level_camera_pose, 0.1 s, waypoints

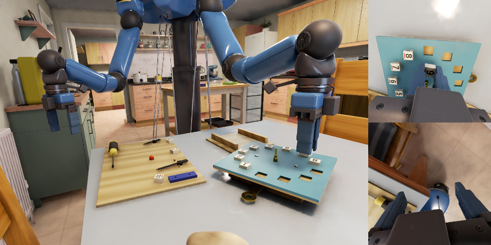R -420 164 651, 0 100 0, -91 0 42, 94. L 269 169 416, 0 100 0, -77 0 -64, 20. Base. Camera 267, -1 24 97, 100 5 0
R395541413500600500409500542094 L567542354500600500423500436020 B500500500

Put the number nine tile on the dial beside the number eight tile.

R395541413500600499409500542094 L571545351501600500427501431000
